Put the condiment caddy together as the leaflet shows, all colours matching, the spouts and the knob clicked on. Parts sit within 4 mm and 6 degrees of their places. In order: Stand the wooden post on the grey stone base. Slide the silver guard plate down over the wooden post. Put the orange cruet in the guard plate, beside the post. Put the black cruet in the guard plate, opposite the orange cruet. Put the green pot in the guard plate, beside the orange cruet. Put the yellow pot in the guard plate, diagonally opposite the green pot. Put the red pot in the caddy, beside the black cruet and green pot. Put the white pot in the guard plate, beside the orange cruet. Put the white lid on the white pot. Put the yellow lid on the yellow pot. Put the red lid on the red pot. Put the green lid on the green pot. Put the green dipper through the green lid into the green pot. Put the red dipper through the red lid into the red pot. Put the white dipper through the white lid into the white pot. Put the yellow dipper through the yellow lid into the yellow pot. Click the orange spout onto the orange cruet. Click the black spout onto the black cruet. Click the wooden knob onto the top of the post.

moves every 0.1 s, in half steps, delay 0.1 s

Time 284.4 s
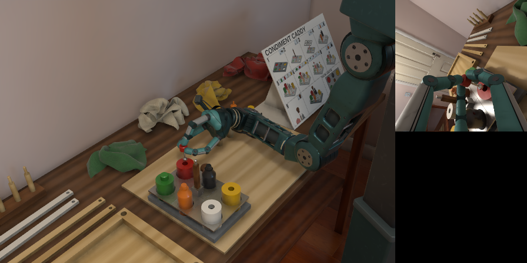C536 R479683486420520444515598513013t500494646i518510652m485509651e567679468

R500514500i478489488m522490487
R500516500i478489488m522490487
R500518500i478489488m522490487
R501522499i478489488m522490487
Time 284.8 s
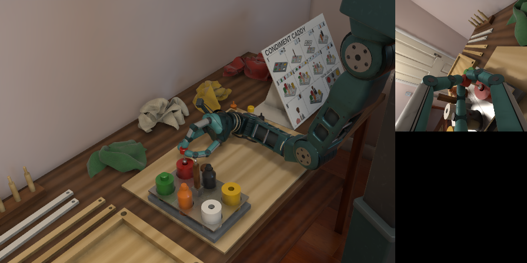C536 R479686486419517443512599512013t500494646i518510652m485509651e566679469

R500528500i478489488m522490487
R500530500i478489488m522490487
R500528500i478490488m522490487
R500524500i478490488m522490487
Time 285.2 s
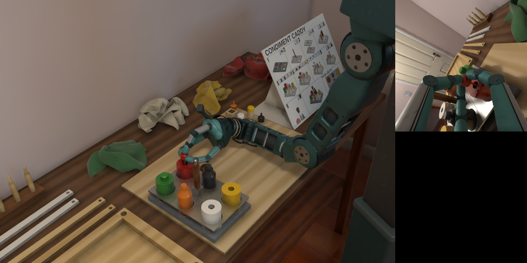C536 R480691486419517443512599512013t500494646i518510652m485509651e566678471

R500518500i478490488m522490487
Ri478490488m522490487
Ri478490488m522490487
Ri478490488m522490487
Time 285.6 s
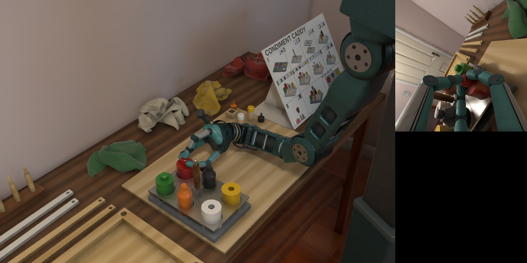C536 R480695486419517443512599512013t500494646i518510652m485509651e565678472

Ri478490488m522490487
Ri478490488m522490487
Ri478490488m522490487
Ri478490488m522490487
Ri478490488m522490487
R500502500i483492492m517493491
R500504500t500501500i494497498m506497498
Rt500499500i501500500m499500500
Rt500498500m499501500
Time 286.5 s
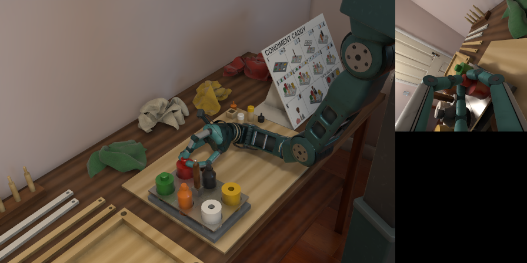C536 R480695486419517443512599512014t500494646i519511652m484509652e565678472

Rt500497500i501500499m498501500
R499502501t500497500i501501499m497501500
R500498500t500491502i504502500m494504500
R500496500t500485504i508504500m490506501
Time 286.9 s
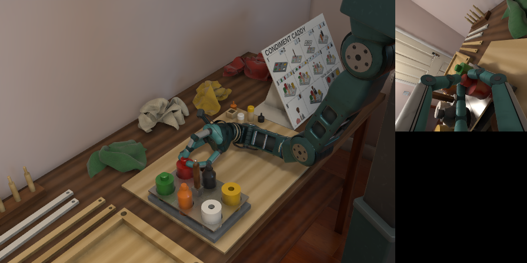C536 R480694486419517443512599512019t500491646i521512652m483510651e565678472

R500494500t500484505i508505500m488507501
R500494500t500488504i505503500m490506501
Ri500500501m492504501
Rt500496502i497498501
